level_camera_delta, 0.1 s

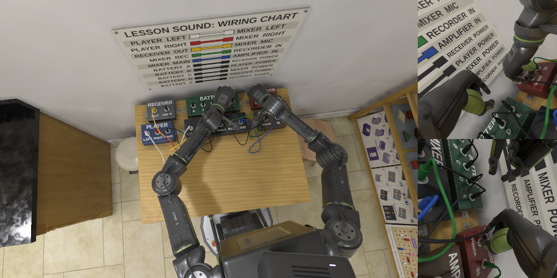R 229 1067 442, 26 92 29, -73 -1 68, 7, tips 15 31 125, 15 62 126, 6 44 74, -10 40 66, -21 39 59. L 97 994 421, 20 88 43, -37 48 -80, 6, tips 15 -32 124, 16 -62 125, 7 -43 75, -10 -40 66, -21 -39 60. Base. Camera 1965, 0 98 21, 100 0 0

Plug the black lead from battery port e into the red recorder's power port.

R501500500500500500499t500501500i500500500m500500500r500500500l500500499 L500500500500500500501t500500500i500500500m500500500r500500500l500500500 B500500500
